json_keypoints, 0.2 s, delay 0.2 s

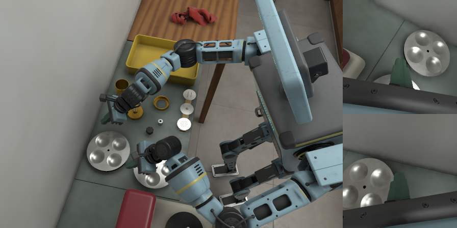R 747 -163 84, 64 4 -77, 9 -100 2, 0. L 661 60 117, 67 -6 -74, -7 -100 1, 0. Base. Camera 627 397 1107, -14 -47 -87, -98 18 6
{"right": {"points": [670.8, -168.0, 175.9, 746.4, -152.7, 83.5, 748.3, -172.6, 83.8]}, "left": {"points": [581.4, 66.4, 206.5, 660.5, 49.6, 117.3, 661.9, 69.5, 117.0]}, "base": [0.0, 0.0, 0.000]}

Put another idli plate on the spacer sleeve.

{"right": {"points": [676.7, -171.6, 175.5, 752.3, -156.2, 83.1, 754.2, -176.2, 83.5]}, "left": {"points": [652.7, 53.9, 169.4, 731.2, 52.1, 78.1, 728.9, 72.0, 77.9]}, "base": [-0.1, 0.1, 0.000]}
